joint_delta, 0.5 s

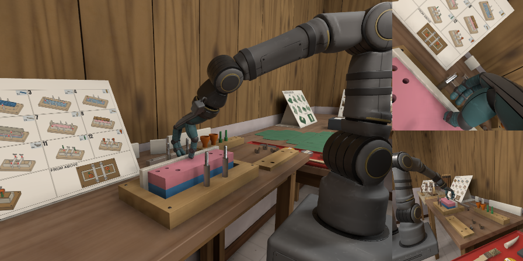R joints -54 -9 -11 121 -37 45 63, 384 211 79, 0 0 -100, 100 1 0, 21, tips 13 23 104, 20 56 105, 6 56 105. Torso joints 416. Base. Camera -6 598 238, 66 -73 -18, -74 -67 -1

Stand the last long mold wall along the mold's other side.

R499495495458525537458503t500498500i500501500m500501500 B500500500
